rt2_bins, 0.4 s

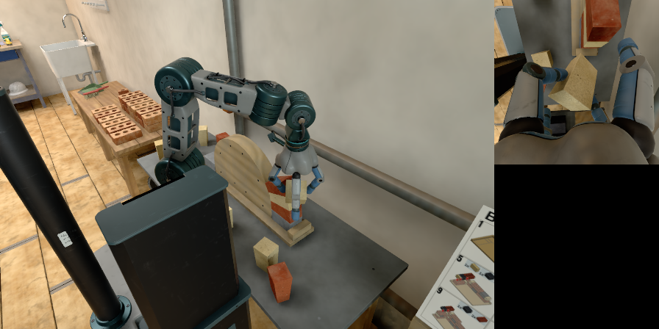R -107 -382 279, 9 -10 -99, -72 -70 0, 51, tips 0 -34 156, 97 0 156, 0 36 157, -98 0 156. Base. Camera -572 113 821, 68 -48 -56, -61 -79 -7

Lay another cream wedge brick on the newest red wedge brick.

0 173 110 152 108 113 194 197 128 128 128 128 128 128 128 128 128 128 128 128 128 128 128
